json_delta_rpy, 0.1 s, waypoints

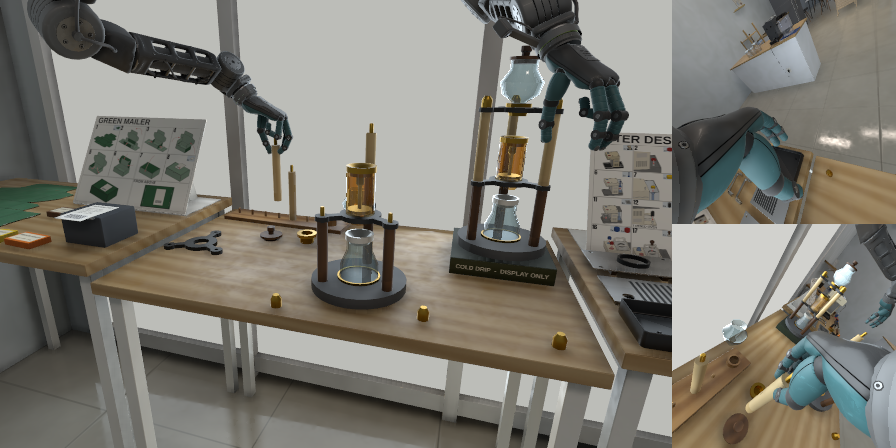R -186 71 989, 3 5 -100, 57 82 6, 13, tips 15 32 124, 24 59 126, 5 61 125, -10 42 56. L 450 327 1074, 0 -1 -100, -100 1 0, 69, tips 15 -5 125, 24 -89 126, 6 -89 125, -10 -40 66. Base. Camera 859 -290 1146, -84 44 -32, 46 89 1

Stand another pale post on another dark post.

{"right": {"position": {"x": 61.4, "y": -7.2, "z": 15.3}, "rotation": {"roll": -0.1, "pitch": -0.2, "yaw": -13.3}, "grip": 0.01, "thumb": {"thumb_x": 2.7, "thumb_y": 18.9, "thumb_z": -6.7}, "index": {"index_x": -2.2, "index_y": -9.9, "index_z": -3.7}, "middle": {"middle_x": -0.1, "middle_y": -9.5, "middle_z": -3.9}, "ring": {"ring_x": 0.0, "ring_y": -0.1, "ring_z": 0.0}}, "left": {"position": {"x": -0.5, "y": 0.0, "z": -0.2}, "rotation": {"roll": 0.2, "pitch": -0.1, "yaw": 0.8}, "grip": 0.73, "thumb": {"thumb_x": 0.1, "thumb_y": -0.1, "thumb_z": 0.0}, "index": {"index_x": -0.1, "index_y": -0.5, "index_z": -0.1}, "middle": {"middle_x": 0.0, "middle_y": -0.5, "middle_z": 0.0}, "ring": {"ring_x": 0.0, "ring_y": 0.5, "ring_z": -0.8}}, "base": {"forward": 0.1, "left": 0.0, "turn_left": 0.0}}
